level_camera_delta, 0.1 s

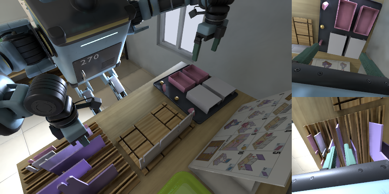R -219 427 216, 1 100 0, 66 0 -75, 22. L 231 323 539, 0 100 0, 81 1 58, 110. Base. Camera 1322, -3 73 68, 100 4 0

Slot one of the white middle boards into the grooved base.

R436501484500500501500 L500500500500500500500
